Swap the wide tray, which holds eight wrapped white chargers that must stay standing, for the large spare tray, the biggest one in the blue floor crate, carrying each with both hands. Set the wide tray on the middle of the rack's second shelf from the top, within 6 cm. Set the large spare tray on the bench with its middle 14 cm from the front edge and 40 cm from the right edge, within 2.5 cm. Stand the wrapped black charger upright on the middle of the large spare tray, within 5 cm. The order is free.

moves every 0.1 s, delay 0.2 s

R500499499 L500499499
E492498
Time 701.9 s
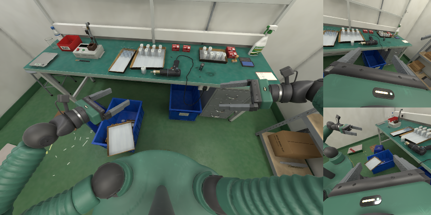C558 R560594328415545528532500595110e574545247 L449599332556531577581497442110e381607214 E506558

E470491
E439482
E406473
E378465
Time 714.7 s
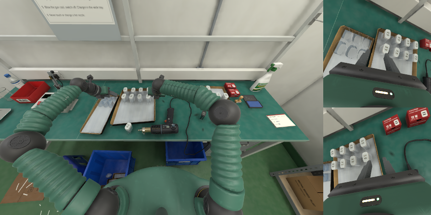C552 R486647397488583554599514500032e549573306 L406646397519583553598478499050e390585283 E500552

R499524515503499502500 L494513508501502498500
R498522515503499502500 L496510507501501498500
R499519513 L498507505500501499500
R499516511 L500503503
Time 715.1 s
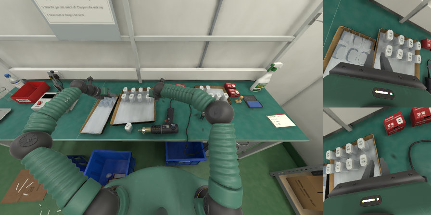C552 R485656403486581557599517501022e548579310 L403651400523582553597476496022e389591286 E500552

R498515510501500500500 L501501501
R497513510 L502500501
R498512510 L502500500
R499511509 L502500500
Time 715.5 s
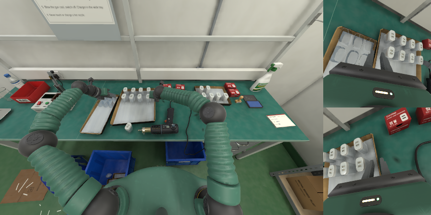C552 R484664408485580558598517502022e546586313 L403654402524582553597475495022e389594288 E500552

R499510507 L501500500
R499506505 L501500500
R500503502
R500500501
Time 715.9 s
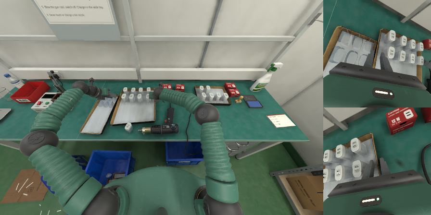C552 R483669412485580558598517502022e543591316 L403655403524582553597475495022e390595288 E500552

hold
hold
R501498498500500500478
hold
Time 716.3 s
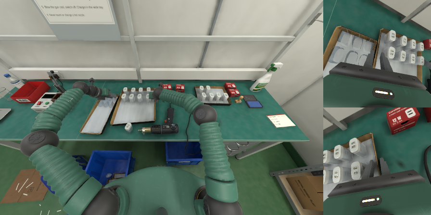C552 R483671413485580558598517502022e542593316 L403655403524582553597475495022e390595289 E500552

hold
hold
L501498499
R502498499 L503499500
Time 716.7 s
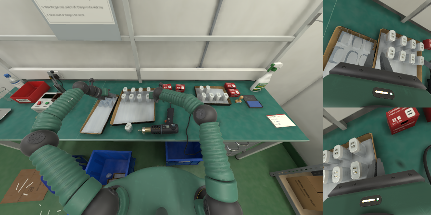C552 R483671413485580558598517502003e543593316 L403655403524582553597475495022e390595289 E500552

R504498499 L505500501
R508498499 L508502501
R511498499 L511503502
R513498499 L513504503501500500500
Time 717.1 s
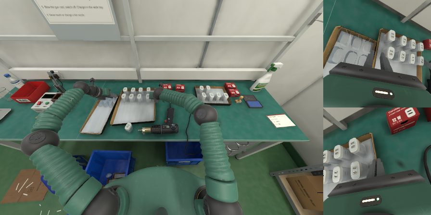C552 R483671413484580558598518502003e543593316 L404656403524582553597475495022e390595289 E500552

R513498499 L514505504
R510498499 L512507504
R508498499 L510508506
R505498499 L507511507
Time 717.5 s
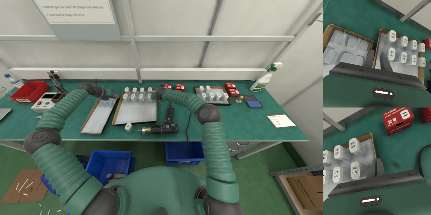C552 R487671413484580558598518503003e546592316 L408658405524581553597474495022e391596290 E500552

L506512508
L505513508
L506512509
L505512509
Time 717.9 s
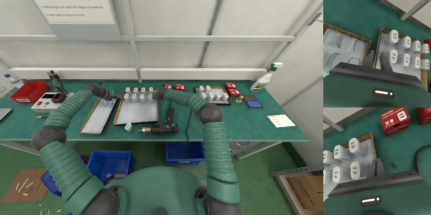C552 R489671413484580558598518503003e548591316 L411663408524581553597474495022e393599294 E500552

L505511508
L504508505
L502504503
L501501500
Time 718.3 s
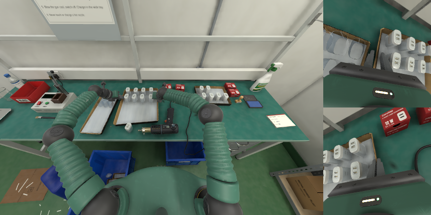C552 R489671413484580558598518503003e548591316 L413669412524581553597474495022e395603298 E500552

L501499499
hold
L501498499500500500478
hold
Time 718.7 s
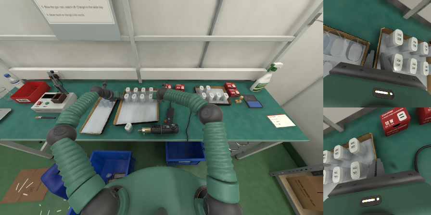C552 R489671413484580558598518503003e547591315 L414671413524581553597474495022e396604299 E500552

hold
hold
hold
hold
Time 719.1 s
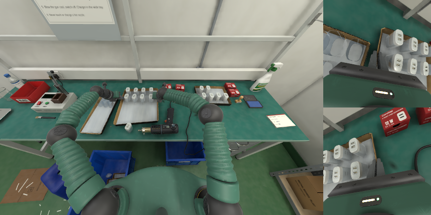C552 R489671413484580558598518503003e547591315 L414671413524581553596474496006e396605299 E500552

hold
R501495499 L501494499
R501491499 L501490499
R501483499 L501482499
R501476498 L502475498
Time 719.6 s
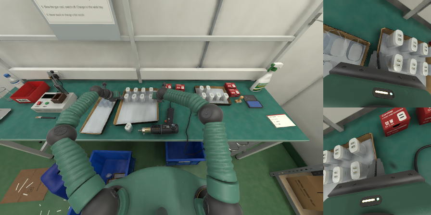C552 R489670413484580558598518503003e548591315 L414671413525581553596473496005e396605299 E500552

R501468498 L501467498
R501463498 L502463498
R502460498 L502461498
R503459497 L503459498
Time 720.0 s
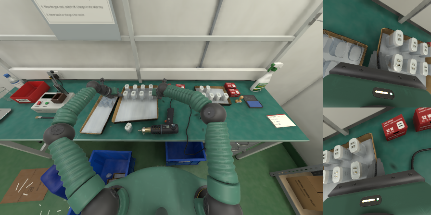C552 R489662413484580558598518503003e548588314 L414663413525581553596473496005e397601298 E500552

R507460494 L507459496
R512460491501501500500 L512461492501501502500
R519461485 L519462488501502502500
R524462481500502499500 L525463484
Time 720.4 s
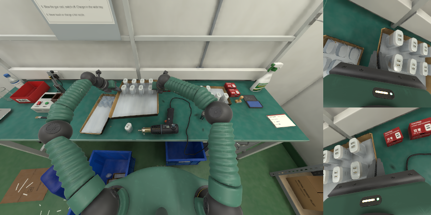C552 R490647412484580558598518502003e550582311 L415647412525581553596473496005e399594298 E500552

R530464477 L530464480500502501500
R534465474500502499500 L534465478500503501500
R535465473 L536465478
R535464472500502499500 L536464477500503501500
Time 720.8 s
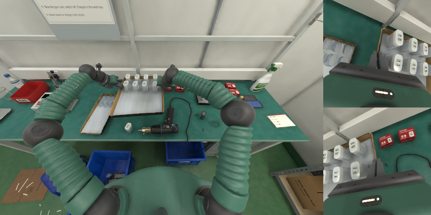C552 R501631404485579559598518501003e558571303 L426631406525581553596474494005e400584293 E500552

R535465473499502499500 L535465477e513475489
R534465473499502499500 L535465478500503501500
R535466473500503499500 L535465478
R535465473 L536465478500503501500
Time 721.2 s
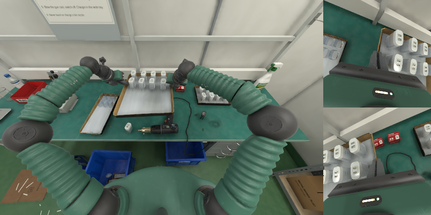C552 R515617393486580559598518498003e568560289 L440617397527581552596474492005e403573286 E500552

R534466473500502499500 L535466478
R532468475500502499500 L533467479500503501500
R527472478500502499500 L528472482
R522477482 L523477485500502501500
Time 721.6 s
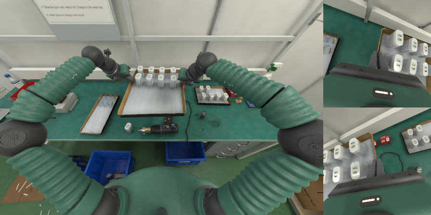C552 R529603383488579559598518496003e574553275 L454603389528581552596474489005e408564282 E500552

R515483487500501499500 L515484489
R509489492 L510490493
R504493496 L504494497500501501500
hold
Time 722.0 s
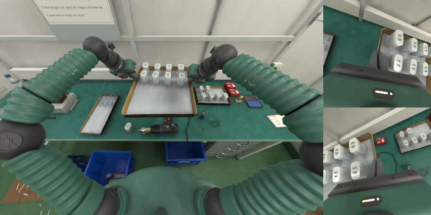C552 R537595377489580560598518494003e577551266 L462596384529581551596474488005e412560279 E500552

L500498498
hold
L500498498
R499496498 L500496498
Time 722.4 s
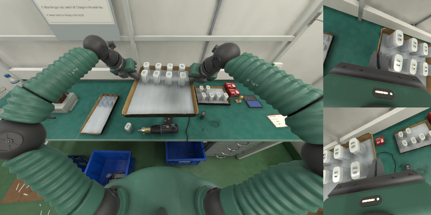C552 R538595376489580559598518494003e577551265 L463595383529581551596474488005e413559279 E500552

R499490498e499492501 L500490499e502492501
R499482499e499483502 L500482499e502483501
R500474499e499478502 L500475498e502478502
R500470498e498478502 L500470498e503478502
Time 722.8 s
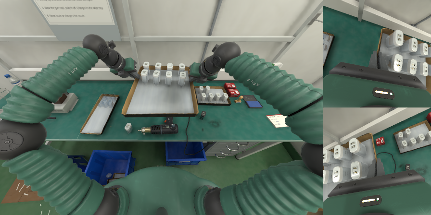C552 R538594376489580559598518493003e577552264 L463595383529581551596474487005e413560279 E500552

R499473498e498478502 L500473498e502479502
R499476499e498478502 L500476499e501479502
R499477499e499478502 L500478499e501479502
R500476499e499478502 L500477498e501479502
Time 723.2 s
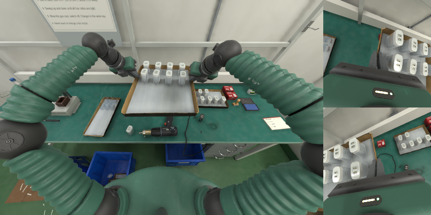C552 R538593376489580559598518494003e577552265 L463593383529581551596474487005e414560279 E500552

R500476498e499478501 L500477498e501479501
R500480498e499478501 L500480498e500479501
R499487498e500483501 L500487498e499484501
Le500493501
